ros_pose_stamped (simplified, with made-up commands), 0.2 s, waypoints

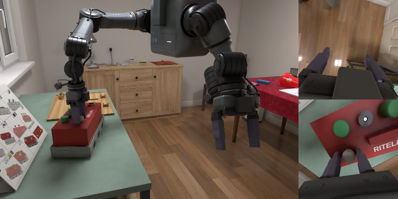R 507 38 149, -1 0 -100, -60 -80 1, 42. L 221 595 228, 16 41 -90, 98 -19 9, 94. Base. Camera 666 942 511, -45 -84 -31, -88 47 1
right_pose: {position: {x: 0.5071, y: 0.0384, z: 0.1493}, orientation: {x: 0.950, y: -0.314, z: -0.002, w: 0.002}}
right_gripper: {position: 0.0419}
left_pose: {position: {x: 0.2206, y: 0.5954, z: 0.2275}, orientation: {x: -0.745, y: -0.627, z: -0.201, w: 0.109}}
left_gripper: {position: 0.0940}
base: {forward: 0.0000, left: 0.0000, turn_left: 0.000}

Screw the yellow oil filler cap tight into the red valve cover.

right_pose: {position: {x: 0.5071, y: 0.0383, z: 0.1550}, orientation: {x: 0.950, y: -0.314, z: -0.002, w: 0.002}}
left_pose: {position: {x: 0.2208, y: 0.5952, z: 0.2274}, orientation: {x: -0.745, y: -0.627, z: -0.201, w: 0.109}}
base: {forward: 0.0002, left: 0.0001, turn_left: 0.000}
